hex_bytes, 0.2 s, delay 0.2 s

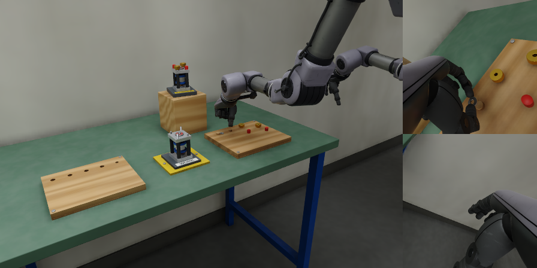R 570 420 1344, 20 98 10, -17 -7 98, 96, tips 15 -12 123, 26 105 124, 5 106 125, -16 106 122, -40 102 103. L 99 469 1170, -1 100 0, 16 0 -99, 4, tips 15 -32 109, 22 -57 110, 5 -44 66, -12 -41 58, -27 -38 54. Base. Camera 1365, -1 40 92, 100 3 0

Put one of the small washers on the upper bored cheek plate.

8008008008008008000008008008008008008008008008008008008008008008007E380F7E77FF8007E4FFF8008008008008008008007F37F67FE7F37F37FE7F77F1800800800
